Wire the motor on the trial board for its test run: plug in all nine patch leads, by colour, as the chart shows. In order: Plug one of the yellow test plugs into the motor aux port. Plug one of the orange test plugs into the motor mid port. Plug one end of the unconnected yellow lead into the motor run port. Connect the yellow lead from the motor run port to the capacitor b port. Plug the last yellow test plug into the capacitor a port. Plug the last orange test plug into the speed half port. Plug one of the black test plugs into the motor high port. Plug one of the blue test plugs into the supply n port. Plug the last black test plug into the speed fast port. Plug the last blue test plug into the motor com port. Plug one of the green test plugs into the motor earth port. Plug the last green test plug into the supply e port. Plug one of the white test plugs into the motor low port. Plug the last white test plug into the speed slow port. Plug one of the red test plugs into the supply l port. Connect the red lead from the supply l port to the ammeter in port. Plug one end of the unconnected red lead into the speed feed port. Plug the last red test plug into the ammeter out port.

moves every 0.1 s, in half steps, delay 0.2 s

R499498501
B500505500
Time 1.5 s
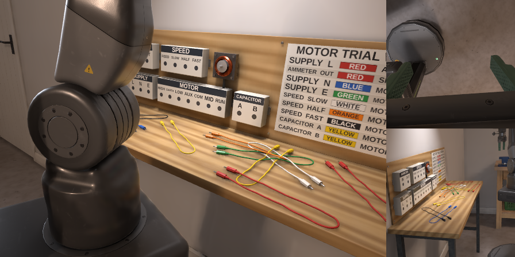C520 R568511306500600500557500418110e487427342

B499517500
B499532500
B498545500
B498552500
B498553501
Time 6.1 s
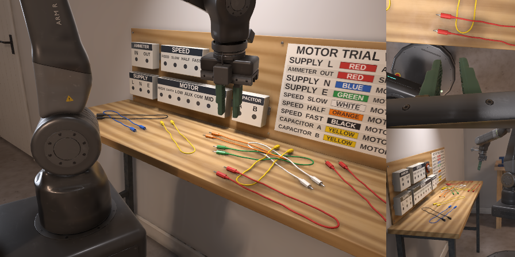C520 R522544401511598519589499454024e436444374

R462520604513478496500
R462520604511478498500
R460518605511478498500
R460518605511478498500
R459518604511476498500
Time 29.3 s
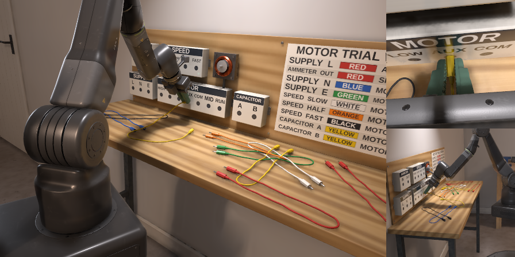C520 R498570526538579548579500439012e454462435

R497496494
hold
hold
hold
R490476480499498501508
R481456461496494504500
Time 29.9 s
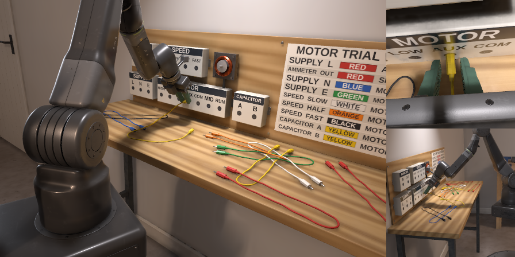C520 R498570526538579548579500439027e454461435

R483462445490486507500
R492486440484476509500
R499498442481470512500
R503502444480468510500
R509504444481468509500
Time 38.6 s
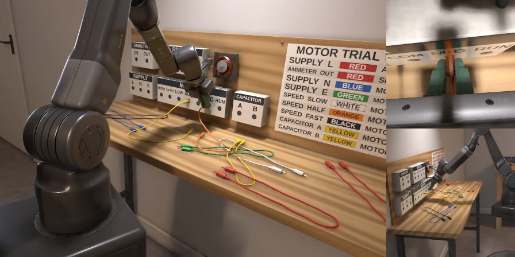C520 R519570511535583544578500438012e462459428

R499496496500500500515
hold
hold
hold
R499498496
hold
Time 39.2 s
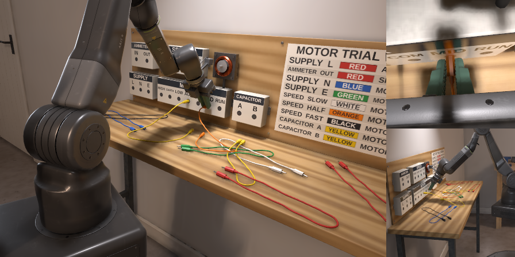C520 R519570511535583544578500438022e462459428

hold
hold
R491476484500500500494
R486456467
R502462439501498499500
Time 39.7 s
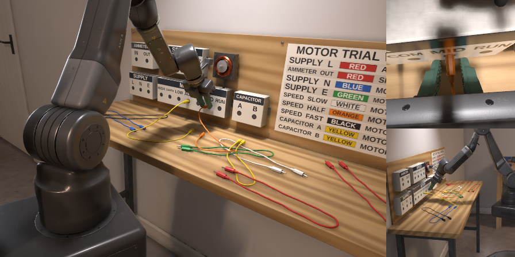C520 R518570510535583544578500438027e462459428

R524480419500494500500
R539492412500494500500
R545500412500494500500
R546502411500494500500
R546502411500494500500
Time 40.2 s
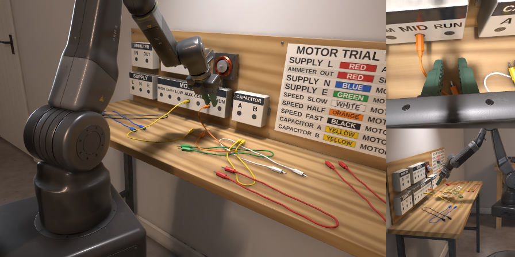C520 R523563491534582546581500441021e460452414

R545508412500492500500
R543518416500492500500
R537542427499492499500
R529562442499492499500
R519566461500494500500
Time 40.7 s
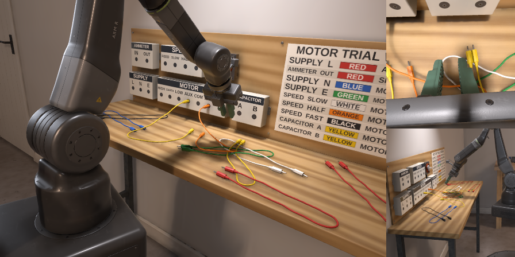C520 R535567468531582549584501446021e465450404

R510554478500496500500
R502530490
R499510496
hold
hold
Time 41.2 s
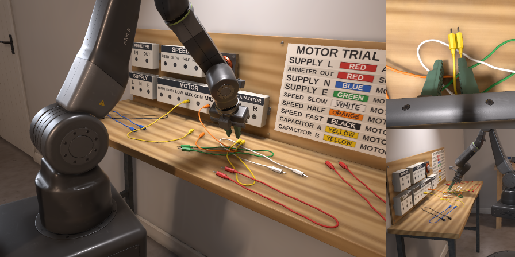C520 R539580460529582550586500450021e476454407

R497518503
R498538507
R501540510
R502530509
R501516504
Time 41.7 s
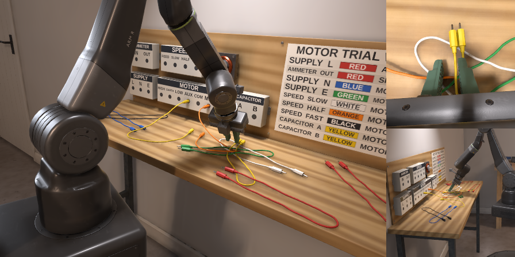C520 R539586462529582550586500450021e479456409

hold
hold
R500500500500498500480
hold
R500500500500500500500
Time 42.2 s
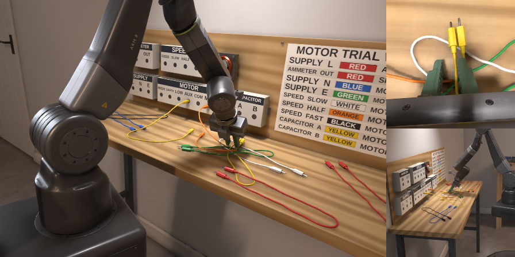C520 R539589462529582550586500450021e482458412

hold
hold
hold
hold
hold
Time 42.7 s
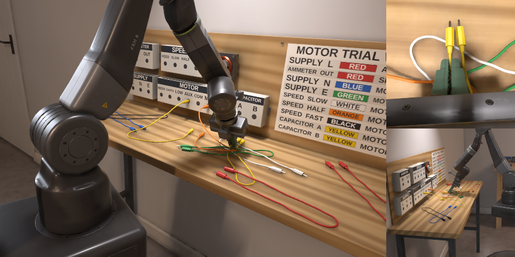C520 R540589462529582550587500450002e482458412

R497498500
hold
hold
hold
R494490514500494500500
R489484526500490500500
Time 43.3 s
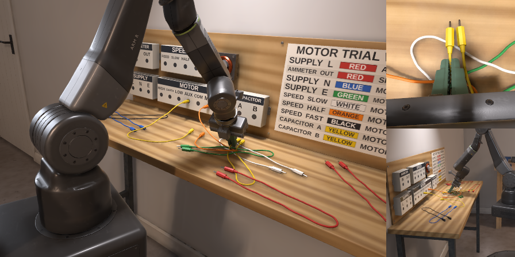C520 R539589463529582550587500450002e482458412

R488494529500490500500
R491506526500490500522
R495506518
hold
hold
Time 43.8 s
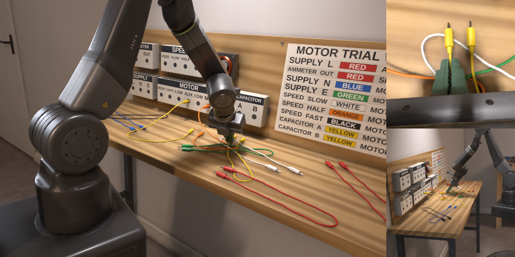C520 R537588469525582551590500457002e481459414

hold
hold
hold
hold
R505498512499498501500
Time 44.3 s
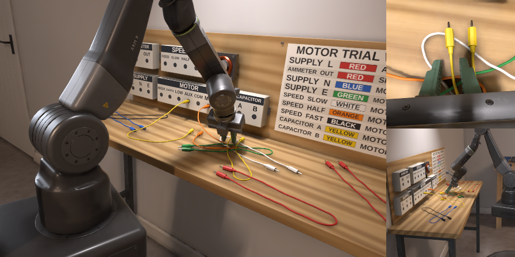C520 R537588470524582552591500457024e482459415

R513496526494498503500
R515498532493498504500
R514498531493498504500
R514502525
R510504520
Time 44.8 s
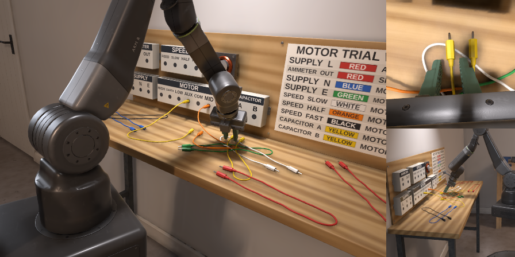C520 R540588474522584549591500459024e482460418

R505502512
hold
hold
R499498499500500500476
hold
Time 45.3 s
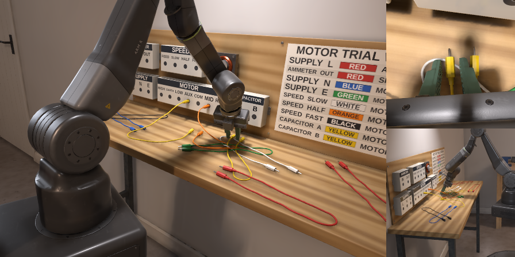C520 R542589479521585547591500459024e483463422

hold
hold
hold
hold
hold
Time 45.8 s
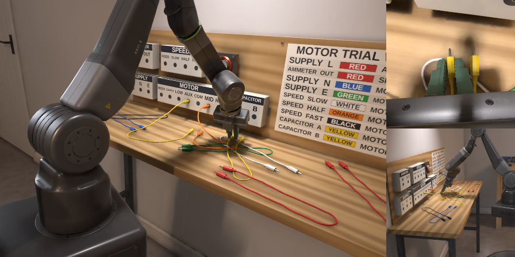C520 R542589479521586547591500459012e483463422

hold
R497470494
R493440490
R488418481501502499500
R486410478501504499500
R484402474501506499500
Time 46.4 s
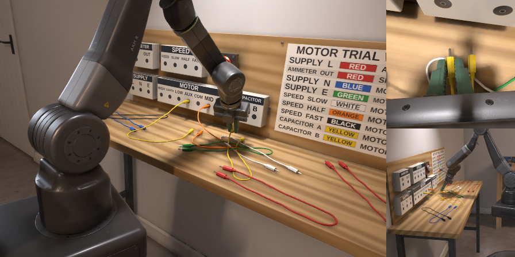C520 R541580478521585548591500459012e480459418

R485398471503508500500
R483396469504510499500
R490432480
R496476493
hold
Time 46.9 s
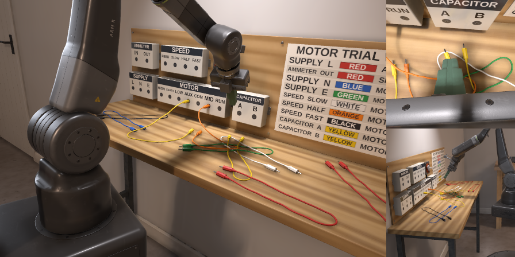C520 R537553470526584548588500453000e463449400

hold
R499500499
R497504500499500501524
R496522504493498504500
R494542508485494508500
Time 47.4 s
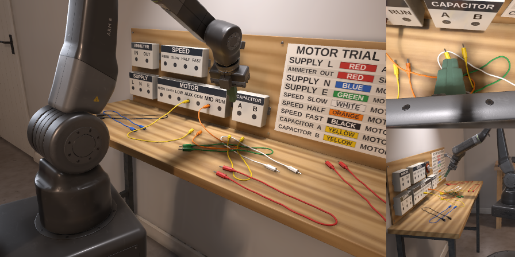C520 R537553470526584548588500453000e461448398

R492560512477492510500
R491568514474490513500
R492560512478492512500
R493542507484494506500
R494520503491498502500
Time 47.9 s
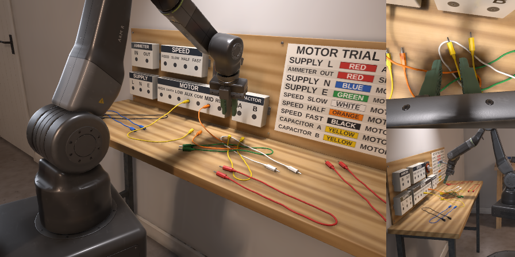C520 R536567473515593533591500458024e469452409

hold
hold
R500500497500498500497
R503510500502492496500
R507520505505486490500
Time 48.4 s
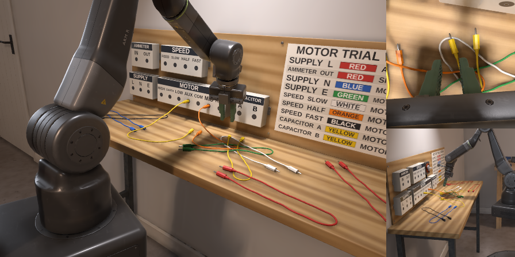C520 R535571474513595528592500460024e472455414

R509530508507482483500
R509538508508478482500
R509544510508478485500
R509546513506484486500
R505542514503490492500
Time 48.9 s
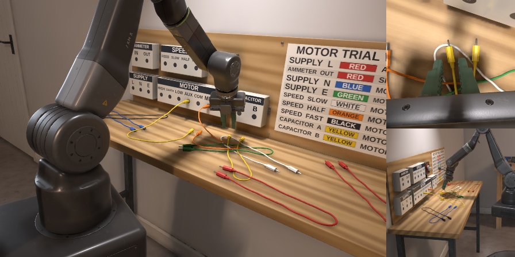C520 R537579476518592536596490475021e475457417

R502536511
R501520507
hold
hold
R500498497501500499479
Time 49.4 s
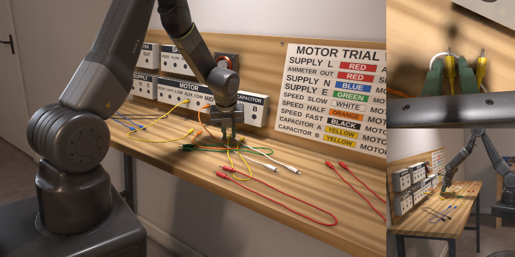C520 R539588480520590538597486481021e480462424

hold
hold
hold
hold
hold
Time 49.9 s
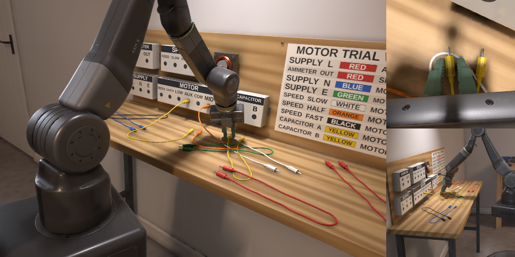C520 R539588479521590539597486481012e480462424

hold
hold
R495472494
R492442491501502501500
R491420484501504501500
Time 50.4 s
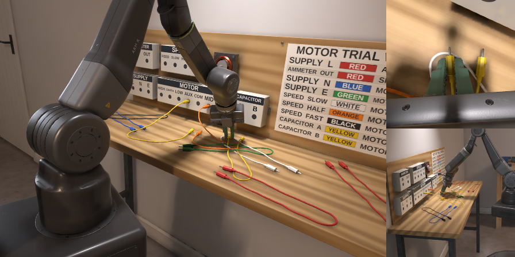C520 R539588479521590539597486481011e480462424

R493410480503508503500
R491402475505512503500
R492398473507516502500
R490396471508516503500
R489400475508518503500
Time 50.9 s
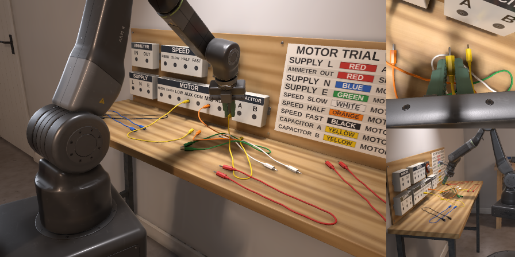C520 R536564474522589540596489473011e469453409

R483420499510522505500
R474450528511524503500
R470498556510522502500
R468536575510520502500
R468556585511520501500
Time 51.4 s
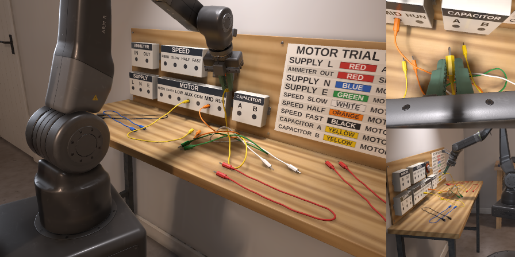C520 R532544475528586543588495453011e457447396

R470558580511518501500
R478562565508514500500
R490566546506510500500
R500564527
R504554513
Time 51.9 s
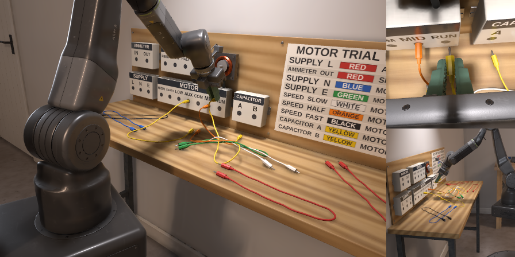C520 R525560496534583544580499439011e460452412

R503530503
R501508499
hold
hold
hold
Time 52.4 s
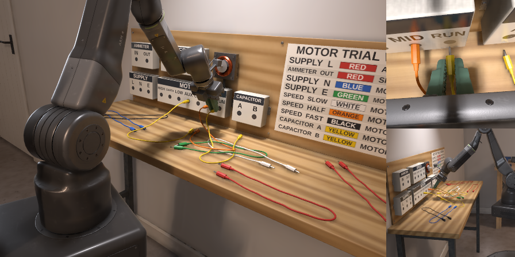C520 R525569499535582545579500439012e464456422

hold
R500498497
R502498496
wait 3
R504498502499498501500
R507498507496498504500
R507498510
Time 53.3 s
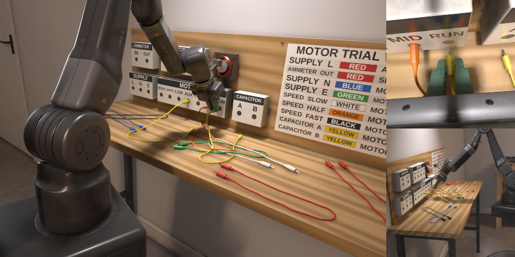C520 R526569498535582545579500439012e464456422

R508498512
R511498515
R513498518
R516498518
R517498522
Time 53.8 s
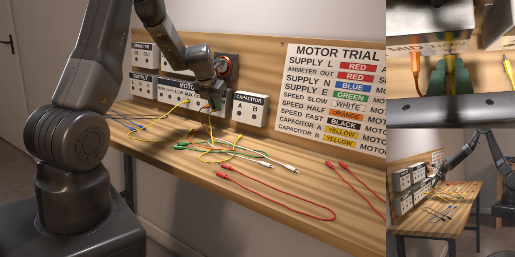C520 R528569501533584543579500439012e465458424

R512498513
R500498500
R499498499
hold
hold
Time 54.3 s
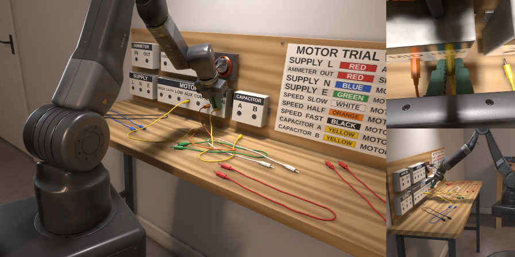C520 R529569503532584543579500439012e466458425

R499498499500498500515
hold
hold
hold
hold
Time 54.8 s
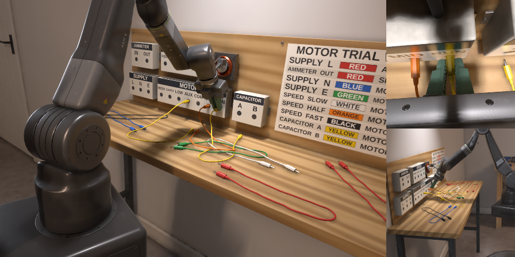C520 R529569503532584543580500440012e466458425

hold
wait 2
R494476484500500500497
R492458470
R514464450501496499500
R546486437501490499500
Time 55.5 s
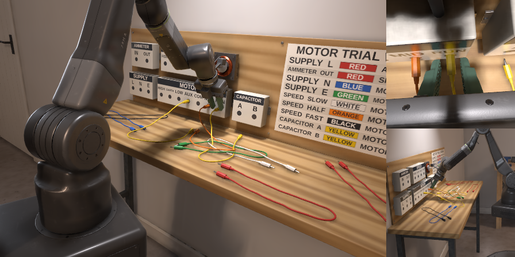C520 R528568502532584543580500440027e465457423

R565506434503488500500
R564524437504488499500
R557548444503486497500
R546562456500486497500
R531562472500488497500
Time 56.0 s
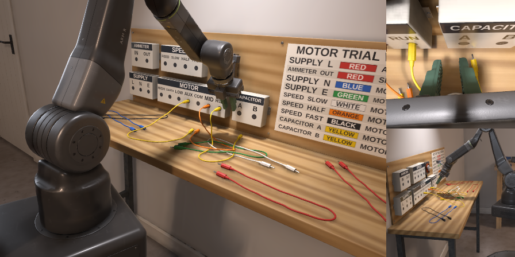C520 R540566486529583548585501447024e470454414

R517552483501492499500
R505530490
hold
hold
hold
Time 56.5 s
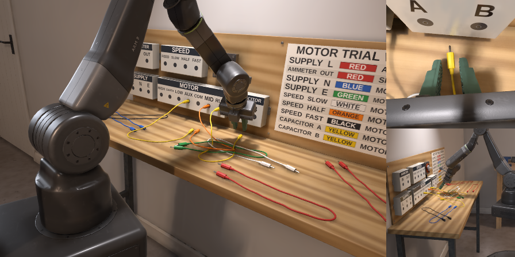C520 R548580479526582551589500454024e482460417

hold
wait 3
R497500500
hold
hold
hold
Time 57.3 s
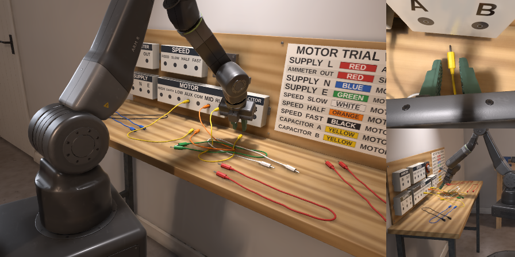C520 R547580479526582551589500454024e481460417

R504518504500498500500
R508538512
R508544515
R506534513
R503518506
hold
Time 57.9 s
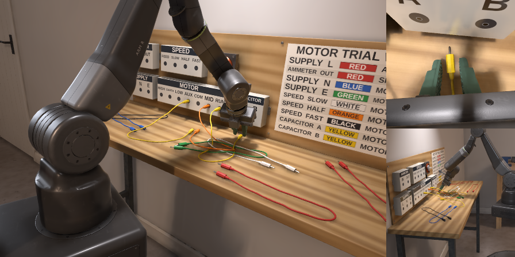C520 R549587482525582551589500455024e486464422

hold
R499498499500498500477
hold
hold
hold
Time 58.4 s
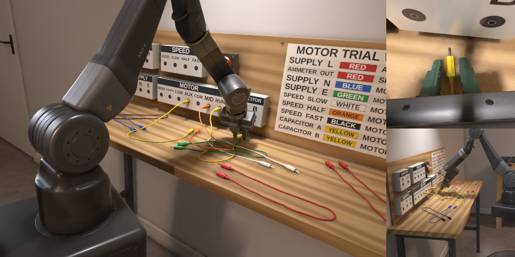C520 R549590483525582552590500456024e487465423

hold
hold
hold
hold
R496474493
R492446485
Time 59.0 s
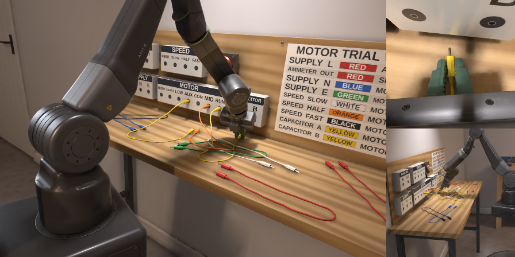C520 R549590483525582552590500456012e487465423

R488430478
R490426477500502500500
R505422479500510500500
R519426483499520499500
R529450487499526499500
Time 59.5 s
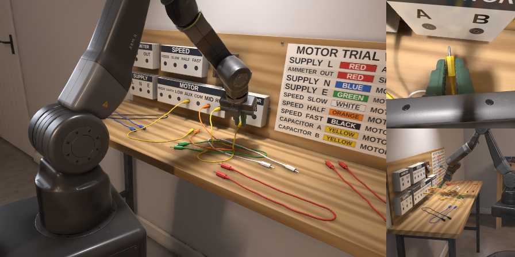C520 R548574478526582551589500454013e480458415

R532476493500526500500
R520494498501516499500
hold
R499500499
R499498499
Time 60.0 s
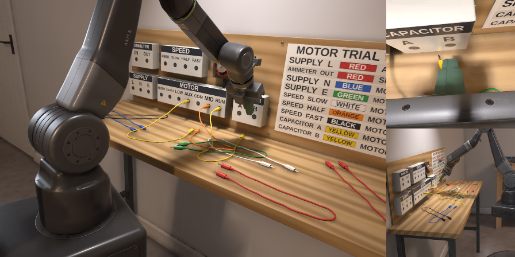C520 R554565476535582545579500439000e475455411

R499498499500500500527
hold
hold
hold
hold
hold
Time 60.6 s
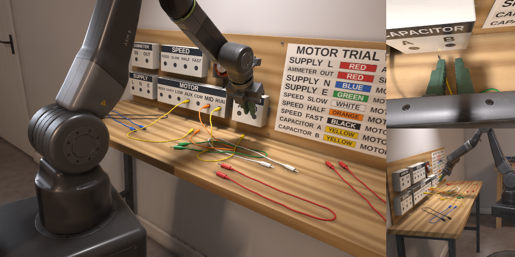C520 R554565476535582545579500439023e475455411

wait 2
R494504500496494504497
R490508501488488508500
R487512501484484512500
R484516501482482513500
R484516501479482513500
